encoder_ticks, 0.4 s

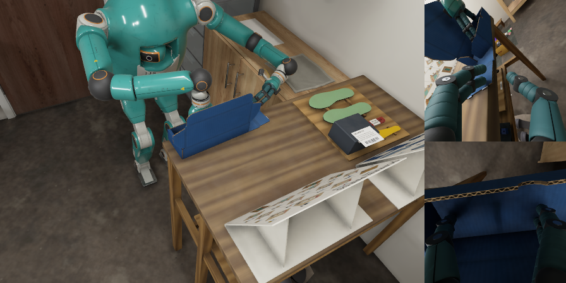R joints 109 40 -66 84 82 -94 -19, 569 -33 877, 11 0 -99, 8 100 1, 126, tips 0 -75 145, 12 74 147, -12 74 147. L joints 32 57 6 97 119 -69 -30, 505 249 869, 26 -91 -33, -65 9 -75, 33, tips 0 27 145, 12 -22 146, -12 -22 146. Torso joints 386. Base. Camera 1224 -446 1716, -55 38 -74, 51 86 7
3284,2498,1296,3001,2978,982,1837,126,0,-75,145,12,74,147,-12,74,147,2412,2699,2114,3156,3407,1259,1712,33,0,27,145,12,-22,146,-12,-22,146,386,0,0,2048

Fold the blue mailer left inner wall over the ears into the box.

3279,2494,1289,2998,2974,985,1837,118,0,-71,147,12,68,149,-12,73,147,2449,2668,2107,3144,3366,1256,1591,34,0,26,145,12,-25,147,-12,-25,147,385,0,0,2048
